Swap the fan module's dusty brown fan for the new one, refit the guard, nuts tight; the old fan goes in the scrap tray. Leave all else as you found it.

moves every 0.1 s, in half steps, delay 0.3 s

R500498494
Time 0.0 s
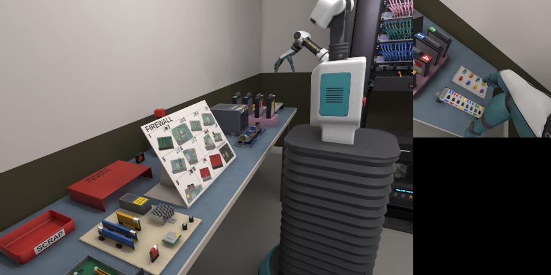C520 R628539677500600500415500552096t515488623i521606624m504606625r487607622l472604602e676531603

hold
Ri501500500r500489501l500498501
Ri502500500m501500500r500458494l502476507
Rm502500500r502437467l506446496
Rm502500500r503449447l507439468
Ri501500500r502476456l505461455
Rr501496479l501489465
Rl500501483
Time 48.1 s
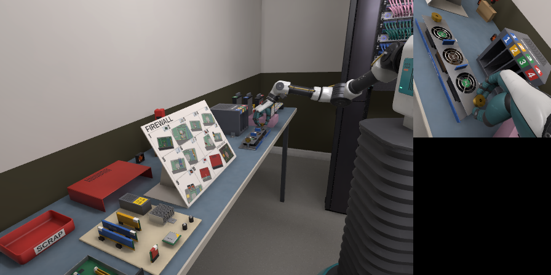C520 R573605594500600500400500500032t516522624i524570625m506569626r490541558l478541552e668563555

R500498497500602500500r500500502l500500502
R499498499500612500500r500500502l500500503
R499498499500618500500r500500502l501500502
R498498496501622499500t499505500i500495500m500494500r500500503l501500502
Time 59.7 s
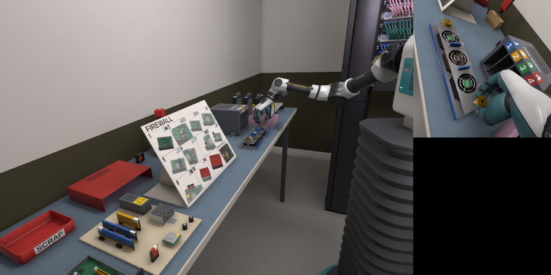C520 R573603594500600500403500475017t514530623i524560625m506564625r490543556l478542551e661560556

Rt502507499m500497499
R500490494t502507498i500498499
R496478486t501506499r500500501l500500501
R488472465t501505499m500498499
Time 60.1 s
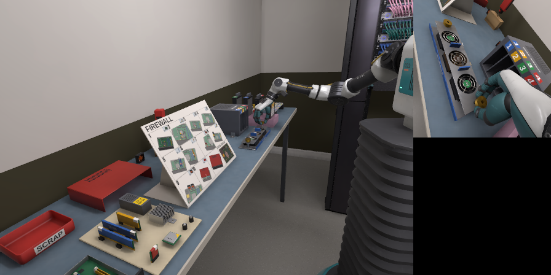C520 R573603594500600500403500475019t513528624i523560625m506564625r490543556l478542551e661560556

R475472438t501506499i499497499m500497499
R461480409t501508498i499496499m500496499
R446484390500502500500t501510498i499495499m500495499
R437492382m500495498r500501499
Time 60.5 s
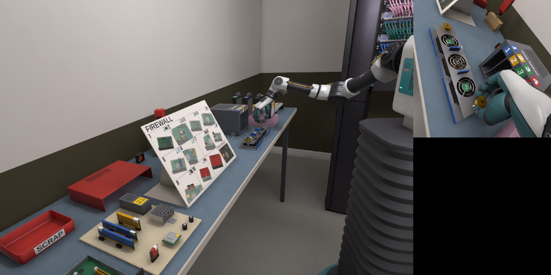C520 R571599590500600500403500475019t514528624i524560625m506564625r490542557l478542551e662561556

R430496383500504500500
R425504392500508500500t501507499i499496499m500496499
R420508404500514500500t501505499i499497499m500497499r500500501
R419512425500518500500t501504499m500498499r500499502l501499501
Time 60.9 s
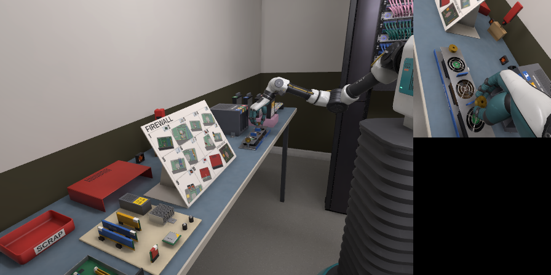C520 R560597568500600500403500476018t514529624i524560625m506563626r490543556l478542551e652572543

R424514450500524500500i500498499r500499503l501499502
R431518481501528501500l501499502
R437524508501534501500r500499502l500499502
R445528534501538501500t501507498i499496499m500497499
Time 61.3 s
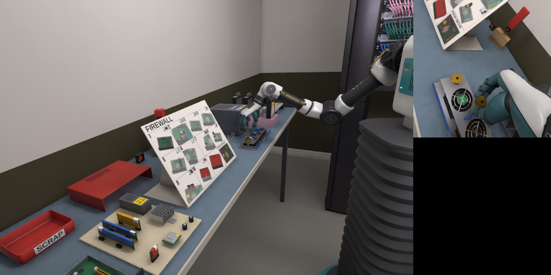C520 R543600551500600499401500487019t514527625i523560625m506563625r490543557l478541552e634577524

R453532555501540501500t501509498i499495499m500495499r499500499l500500499
R466532559501534501500t501510498r499501498
R480530552501526501500t501511497i499494498m500495498r500501497l501501498
R492526536501516501500t501509498i499495498l500501498
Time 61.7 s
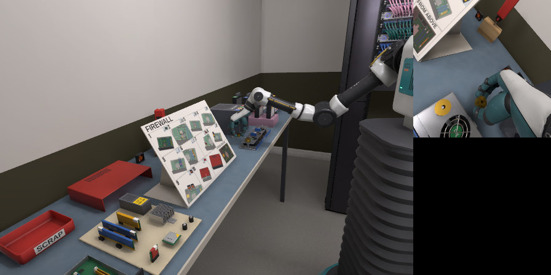C520 R530606553500600499401500511019t515528624i524560625m506564625r490541560l478540554e624572518

R500520521501508501500t501506499i499496499m500497499
R502514510503504500500t500503500i500498500m500498500l500501500
R503508503t500501500i500500501m500500501r500500501l500499501
R501504499t500498500i500502500m500502500l500499501
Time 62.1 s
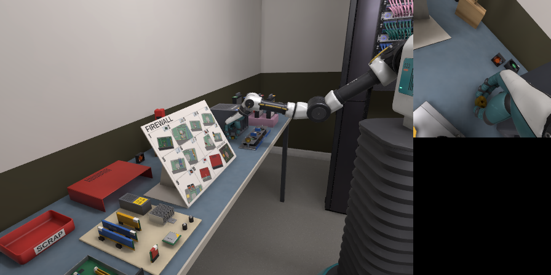C520 R526612562500600499404500526018t515528624i524560625m506563625r490542557l478541552e620568519

Rt500497500i500504500m500504500
Rt500492499i500512499m500510499r500499502l500500502
Rt501491499i500512499m500510499r499500503l501498503
Ri500511499m500509499r499500504l501498503
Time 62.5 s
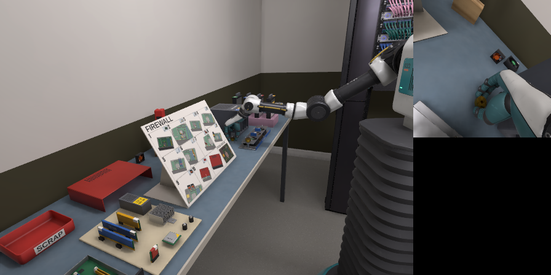C520 R526614563500600500404500528021t514526625i524561626m506564626r490542558l478541552e619567518

Rt501495500r500500504l501498503
Rt500499500i500504500m500503500r500498506l500500504
R503494497t500510499i500497500m500496499r500499503
R503480497t501519497i499491499m500491498r500500499l500501499
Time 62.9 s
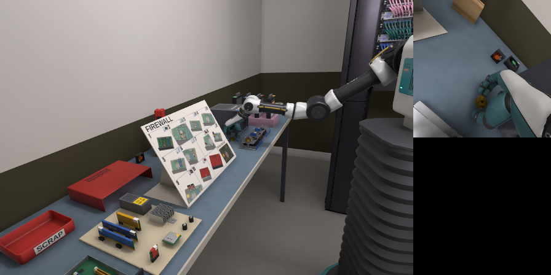C520 R526615563500600500404500528040t515519624i524573625m506575625r490542561l478539556e619567518

R504460496500502500500t502524495i499488499m499488498r500500497l501501497
R508450491500516500500i499491499r500500497
R513454482500532500500t499486503i501506501m500505502r500500502l500500502
R512472481500528500500i501509502r500500502l500500502
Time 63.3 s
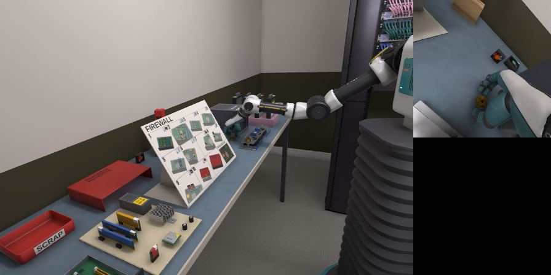C520 R526613563500600500404500528023t516531622i523569624m506570623r490541564l478539558e619567519

R505486488500514500500
Rr500500502l501500502
hold
R503492497500502500500
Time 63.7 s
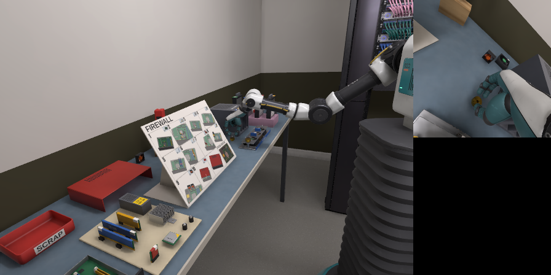C520 R528606561500600500410500543032t515525624i524572625m506571625r490541564l478539558e621570516

R507478493500510500500
R509466484500524500500
R517464472500546500500r500499500
R522468461500566500500
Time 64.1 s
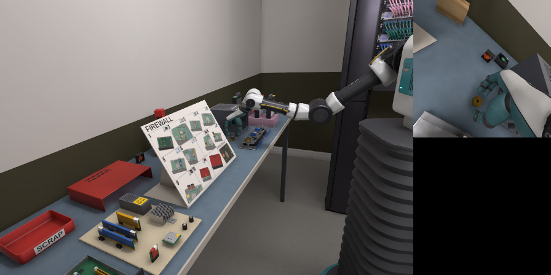C520 R528605561500600500411500545037t515521624i524573626m506572625r490541566l479539560e620570515

R526474456501578499500
R526480456501584499500
R527486455501584499500
R527488455500584500500
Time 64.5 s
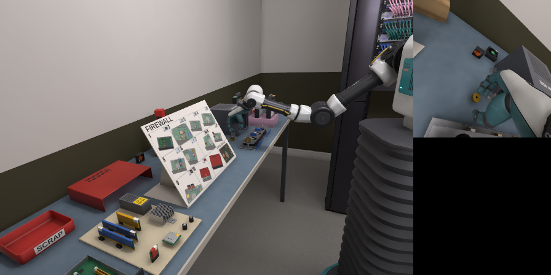C520 R531599555500600499432500573037t515521624i524573626m506572625r490540566l479539560e619573506

R527492455500586500500
R526494456501584499500
R527498455501584499500
R526500456501580499500
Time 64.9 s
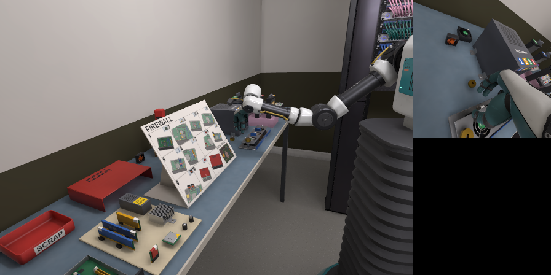C520 R536597546500600499484501599037t515521624i524573626m506572625r490540566l479539560e614569496

R522502463500566500500
R517504472499550499500
R513506482499532499500
R509506490500518500500
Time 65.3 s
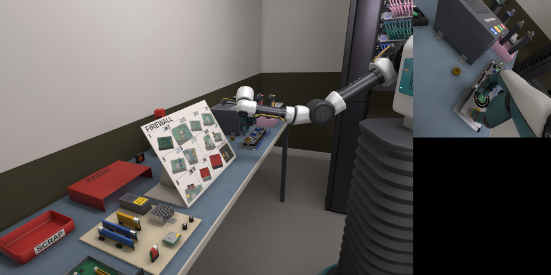C520 R541597538500600500540500592037t515521624i524573626m506572625r490540566l479539560e607561492

R505504494500508500500
hold
hold
hold
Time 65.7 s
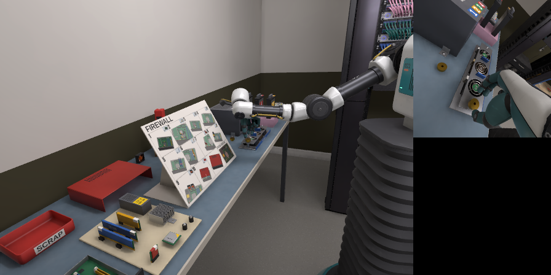C520 R543599535500600500558500581037t515521624i524573626m506572625r490540566l479539560e606559492

hold
hold
R500496497
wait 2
R501498499
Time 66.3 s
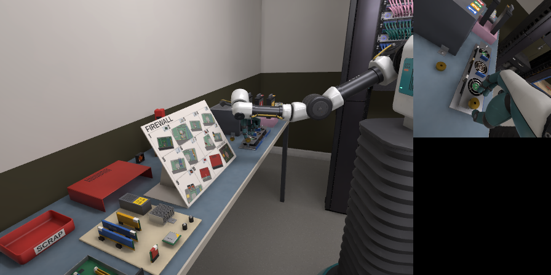C520 R543599535500600500559500581037t515521624i524573626m506572625r490540566l479539560e605558492

hold
R501496499
R501498499
R501510496
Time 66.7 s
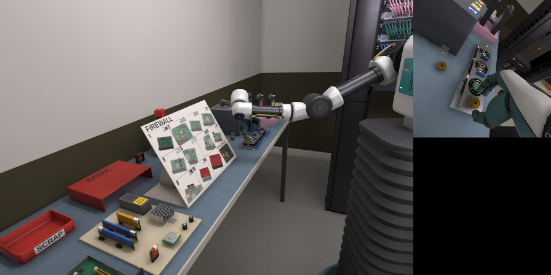C520 R543600535500600500559500581037t515521624i524573626m506572625r490540566l479539560e605558492

R500522494t500508500i500494500m500492500
R501522496t500510500m500490500
R501516496t500504500i500494500m500496500
R503506497t500504500i500494500m500499500
Rt500501500i500498500m500499500
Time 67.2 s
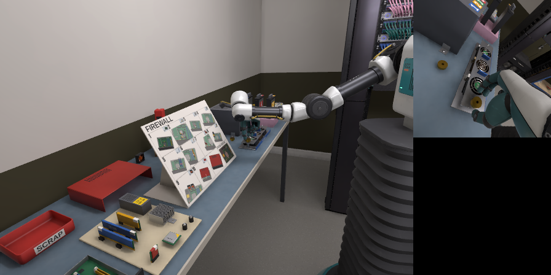C520 R543603535500600500559500581030t515524624i524570626m506569625r490540566l479539560e605558491

Rt501509498i499496499m500494499r500501498l500500498
Rt501513496i499494497m500492497r500500497
Rr500500497l501500497
Rr500500497
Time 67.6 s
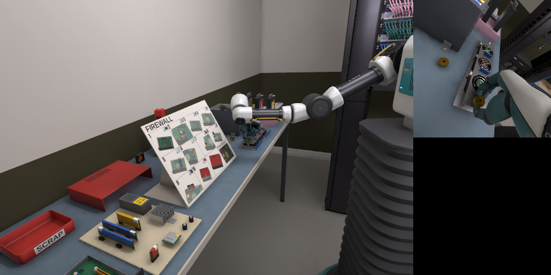C520 R543605535500600500559500581021t515529624i524565626m506566625r490540566l479539559e605558491

Rt501513496i499493498m499491497r500500497l501501497
Rr500500497
Rt501514496r500500497l500500498
Rm500490497r500500497l500500498
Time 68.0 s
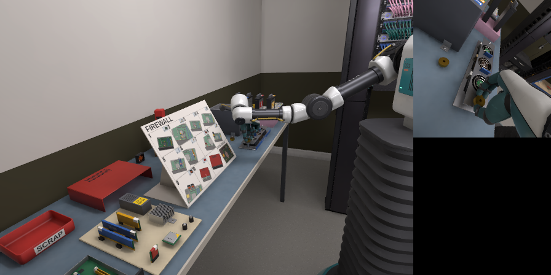C520 R543605535500600500559500581018t515531624i524564625m506565625r490540562l479539556e605558491

Rt501515496l500500498
Rt501515495i499492498r500501498l500501498
Rt501516495r500501498
Rm499489496l500501499
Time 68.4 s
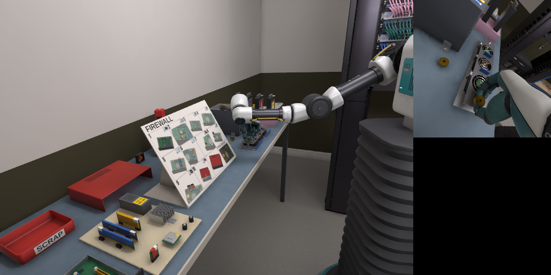C520 R543605535500600500559500581018t515531624i524564625m506565625r490540558l479540553e605558491

Rt501517495r500501499l500501499
R501494496500494500500t501517494
R501494496500488500500t501518494m500489495r499501499
R503496497500474500500i499491497m500488495r499501499
R503496497501460501500t500517494r499502499
R503496497501442501500
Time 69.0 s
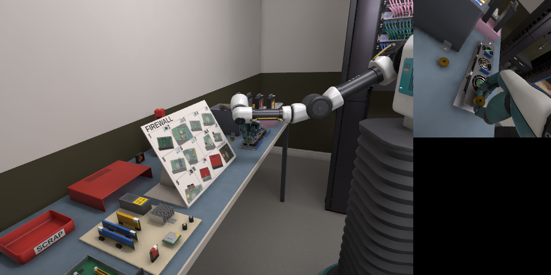C520 R543605535500600500556500583018t516531624i524564625m506565625r490541557l478542551e606559491

R503496497500426500500
R503496497500406500500
R503496497500394500500
R503496497500384500500
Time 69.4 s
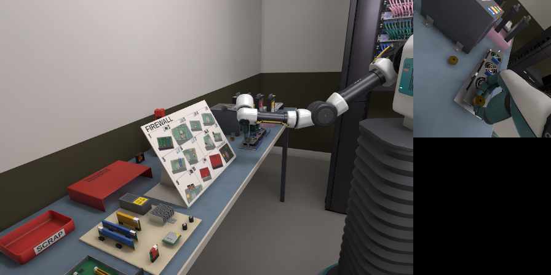C520 R543605535500600500528500596017t516531624i524563625m506565625r490543556l478542551e614571489

R501496499500380500500t500519494i498492498
R501496499501382501500t500519493
R501496499501380501500
R501496499501380501500t500518494i499493498
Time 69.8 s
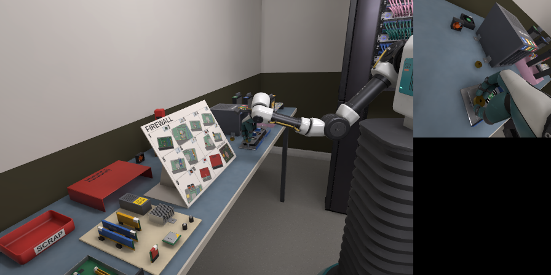C520 R543605534501600499454501589017t516531624i524563625m506564625r490543556l478542551e628583490

R500496500500382500500t500517494i499494498m500490496
R500496500499382499500
R500496500499382499500t500517495i499495499m500491497
R500496500499382501500
